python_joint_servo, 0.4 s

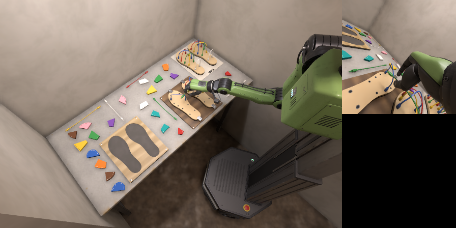R joints -8 6 102 -31 4, 513 -197 106, 44 -5 -90, 90 0 44, 6, tips 15 31 124, 16 62 125, 7 44 74, -10 40 66. Torso joints 844. Base. Camera 408 506 1105, 14 -47 -87, -95 -30 1
arm.servo_j([-0.148, 0.108, 1.780, -0.535, 0.074])
arm.gripper.move(0.006)
arm.move_thumb(0.015, 0.031, 0.124)
arm.move_index(0.016, 0.062, 0.125)
arm.move_middle(0.007, 0.044, 0.074)
arm.move_ring(-0.010, 0.040, 0.066)
torso.move(0.844)
base.move(0.000, 0.000, 0.000)

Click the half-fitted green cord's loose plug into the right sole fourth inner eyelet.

arm.servo_j([-0.109, 0.125, 1.762, -0.631, 0.368])
arm.gripper.move(0.000)
arm.move_thumb(0.016, 0.040, 0.122)
arm.move_index(0.016, 0.055, 0.123)
arm.move_middle(0.007, 0.044, 0.071)
arm.move_ring(-0.010, 0.040, 0.062)
